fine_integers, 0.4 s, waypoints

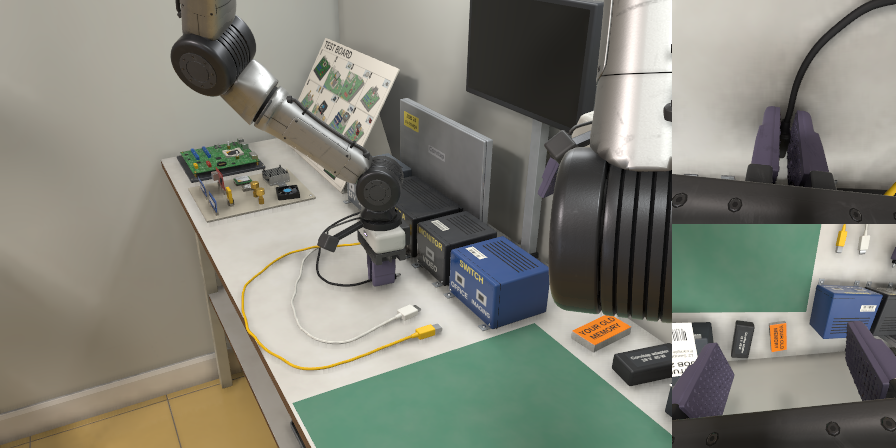R 170 -190 274, 0 29 -96, 21 94 28, 94. L 270 166 15, 0 0 -100, 58 81 0, 11. Base. Camera -518 -371 604, 70 56 -45, 61 -79 -5
17025,-18991,27412,-3247,-30646,-4556,9400,26988,16646,1480,-9602,-29894,-53,1070,0,0,0

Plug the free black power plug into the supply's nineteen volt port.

17024,-18978,27414,-3248,-30645,-4557,9400,28805,19623,7143,-9403,-29984,-50,0,1,-3,-5
